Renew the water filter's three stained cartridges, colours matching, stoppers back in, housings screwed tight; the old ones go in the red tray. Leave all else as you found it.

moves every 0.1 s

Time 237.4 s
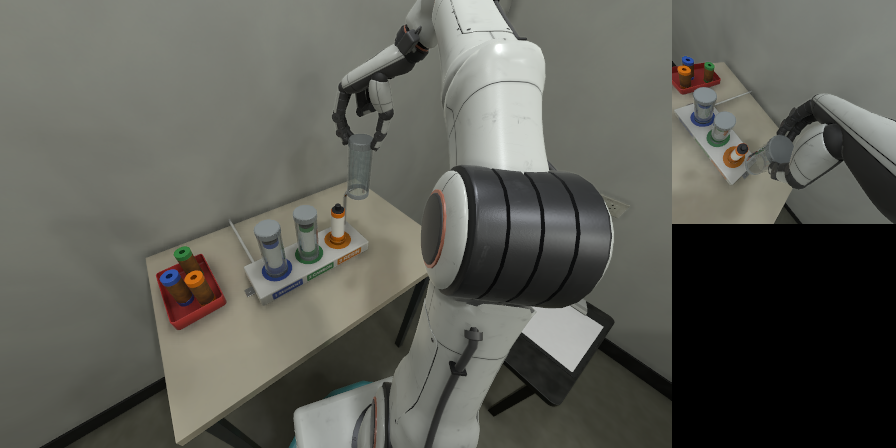C542 R509556395501600500417501556052t521530676i534602678m508603678r485560580l469559572e528529286

R466496488499491501500
R477506491500493501500
R488512494500495501500
R496512497500497501500
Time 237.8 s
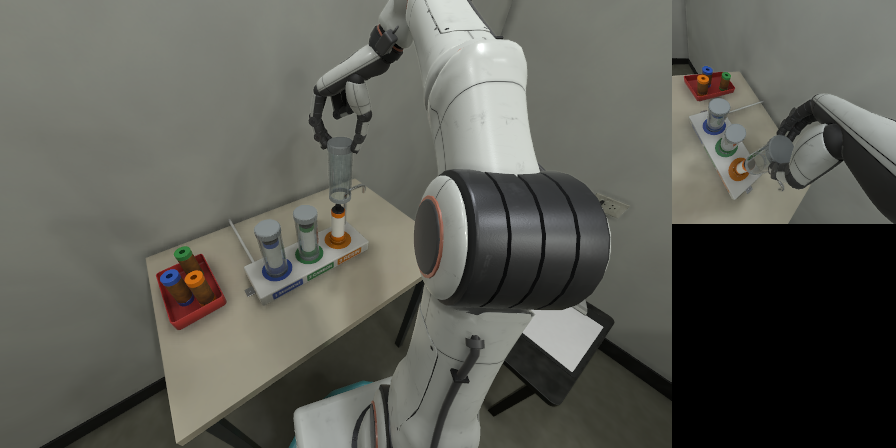C542 R499558392501600500411501546052t521530676i534602678m508603678r485560580l469559572e526529285

R499510499
R501507499
R501504499
hold
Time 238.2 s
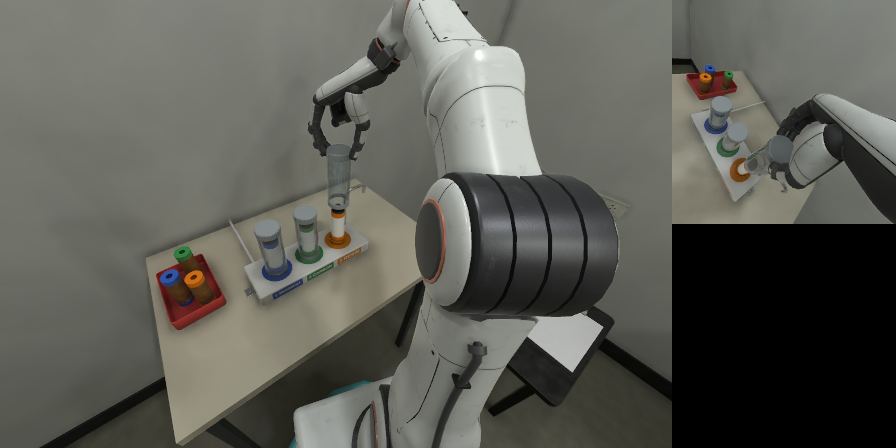C542 R498562391501600500411501545052t521530676i534602678m508603678r485560580l469559572e526529283

hold
hold
hold
R500509499
R500521498
